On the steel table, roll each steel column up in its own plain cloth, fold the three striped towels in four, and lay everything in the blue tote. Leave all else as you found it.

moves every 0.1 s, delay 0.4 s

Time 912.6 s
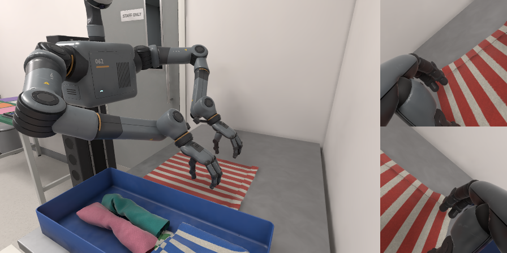C519 R514600405505600498587495452065t516506623i527588625m506587624r484588621e417532369 L541600456504600498412505548065t517494624i527412625m506412625r484412621e513500543

L497503502500500501500
R500500500 Le501497499
hold
L500500499
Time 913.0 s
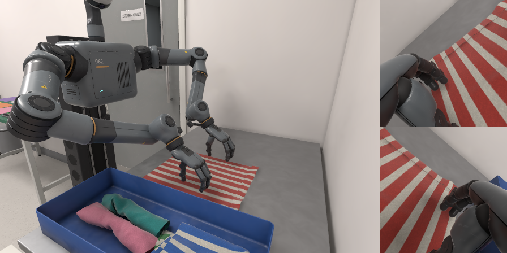C519 R506606409502600499587497451071t516503623i528591625m506591624r483591621e414534368 L534605460502600499413503549071t517497624i528410625m506409625r483409621e513504545

R499501501 L499501500
R498504501 L498505501
R497508502 L497509502
R497510502 L497510502
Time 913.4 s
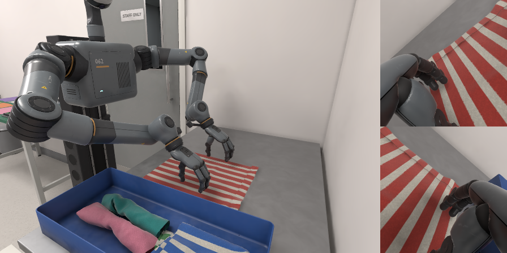C519 R506606409502600499587498451071t516503623i528591625m506591624r483591621e414534368 L534605460502600499413502549071t517497624i528410625m506409625r483409621e513503545

R497510502 L498509501
R499508501 L499507501
R500507500 L499506500
R500506500 L499506500
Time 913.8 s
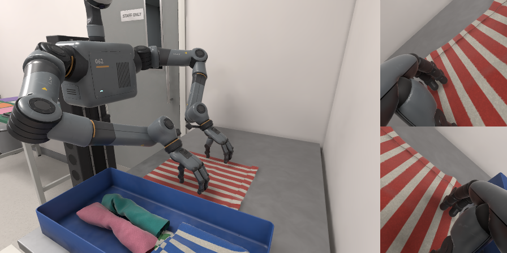C519 R505608410502600499587498451071t516503623i528591625m506591624r483591621e413535369 L533608460502600499413502549071t517497624i528410625m506409625r483409621e513505545

R499506500 L500505500
Rt501500500 L500505501
R499506499
hold
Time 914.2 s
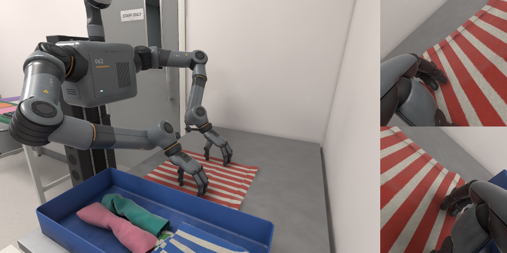C519 R505611410502600499587498451072t516503623i528591625m506591624r483591621e413537370 L532611461502600499413502549071t516497624i528410625m506409625r483409621e513507544

Rt502499501 Lt501500500
R499505500499500499500t501502501i500498500m500498500r500498500 Lt501498500i500501500m500502500r500502500
Rt501506500i500497500m500499500r501494500 Lt501494501r500505500
Rt501512500i500494500m500497500 Lt501485500i500507500m500504500r500505500
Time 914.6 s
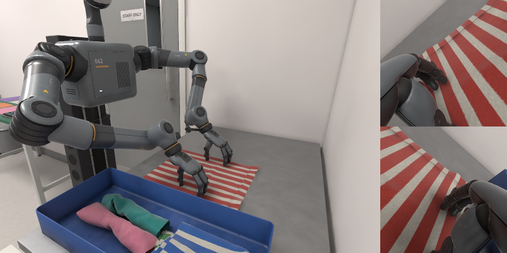C519 R505612410502600500587498451072t516503623i528591625m506591624r483591621e413537370 L533611461501600499413502549072t516497623i528410625m506409625r483409621e513507544

R499506499t502519500i499492501m500496500 Lt502477499i499511500m500506499r500504500
Rt501502500i500499500m500497500r500501500 Lt502476498i499511500m500506499r500503500
Lt501505500i500498500m500501500r500499500
Rt501494500r500501500 Lt500515501m500498501
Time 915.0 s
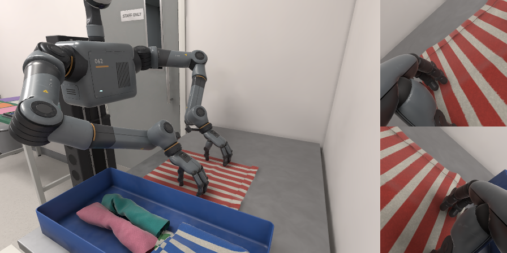C519 R505611410502600499587498451067t516505623i527588625m506590624r484586621e413538370 L532611461501600499413502549067t516495624i527411625m506411625r484413621e513507544

Rt500495500i500501500 Lt500520501i501492500
Rt500495500 Lt500517499i500497499
Lt500512499
L500505501t500508499i500501500
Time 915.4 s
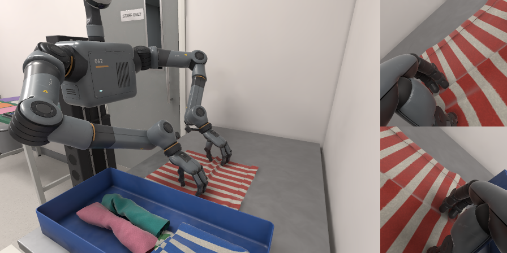C519 R505611410502600499587498451060t517510623i527586625m506587624r484587621e413538370 L532611461502600499413502549047t517480623i527418625m506415624r484414621e513507544

R501501500500500500500t501496500 L501501500500500500500t500503500
Lt500501500
Lt500497501
Rt500500501 Lt500494501
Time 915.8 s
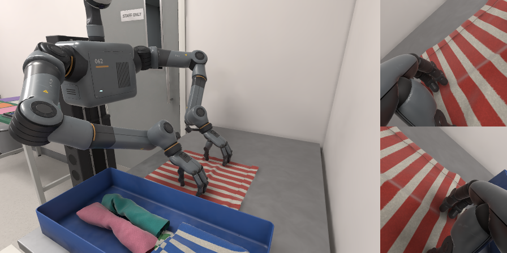C519 R505611410502600499587498451063t516507623i527586625m506587624r484587621e413538370 L533611460502600499413502549069t517499623i527413624m506414625r484413621e513508544

Rt500501501 Lt500492501
Rr500499500 Lt501492500
R499503499t500507500i500498500m500499500r500495500 L500503500t501493500
R497505499499500500500t500501500m500498500r500498500 L500504501
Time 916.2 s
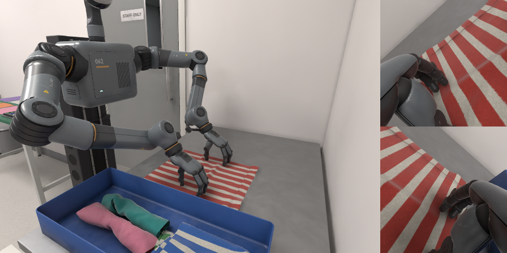C519 R505611410502600500587498451066t517504623i527586625m506587624r484587621e413538370 L533611460502600499413502549070t516500623i527414625m506414625r484413621e513507544

Rt500503500i500498500m500497500r500499500 Lt501495500
Rt499500500m500499500r500499500
Rt500508500i500496500m500498500r500496500
R500505498499500499500t499501500i500499500m500499500r500500501
